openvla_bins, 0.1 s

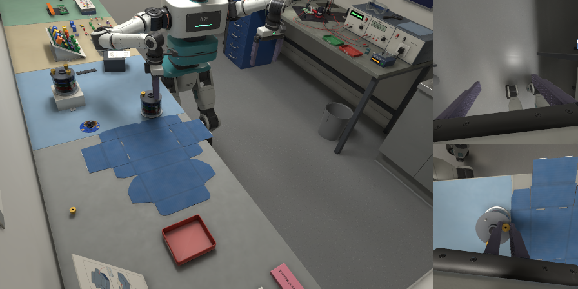R -276 -225 1417, -11 73 68, 30 68 -67, 19. L 231 -411 1531, -12 73 68, -86 27 -44, 128. Base. Camera 948, 11 -73 -68

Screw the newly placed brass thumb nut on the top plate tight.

128 128 128 125 144 143 57 128 128 128 128 128 128 255 128 128 128
